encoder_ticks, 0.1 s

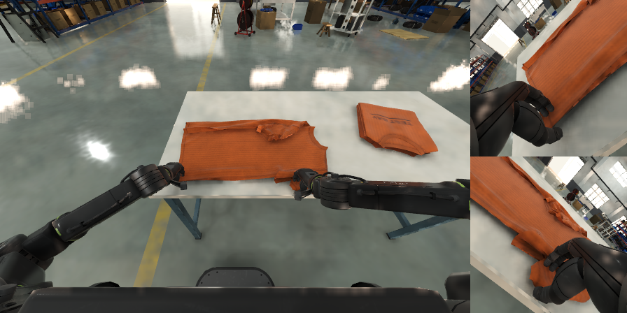R joints 89 69 -124 136 17 -61 93, 423 -233 842, 9 0 -100, 100 0 9, 35, tips 13 15 105, 18 63 106, 4 63 105, -10 64 102, -23 65 92. L joints 20 55 -42 130 20 -76 58, 452 212 838, 7 1 -100, -100 0 -7, 27, tips 12 -20 105, 17 -60 106, 3 -59 106, -11 -60 102, -24 -62 92. Torso joints 693. Base. Head 0 50. Camera 130 0 1359, 64 0 -77, 0 -100 0
3064,2833,641,3590,2241,1352,3111,35,13,15,105,18,63,106,4,63,105,-10,64,102,-23,65,92,2280,2673,1572,3522,2274,1188,2704,27,12,-20,105,17,-60,106,3,-59,106,-11,-60,102,-24,-62,92,693,0,0,2048,2049,2616

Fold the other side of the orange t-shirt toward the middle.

3060,2831,640,3587,2236,1354,3114,35,12,15,105,18,64,106,4,63,105,-10,63,102,-23,65,92,2278,2674,1572,3521,2275,1193,2705,28,12,-19,105,17,-60,106,3,-59,105,-11,-60,102,-23,-61,92,693,0,0,2048,2049,2616
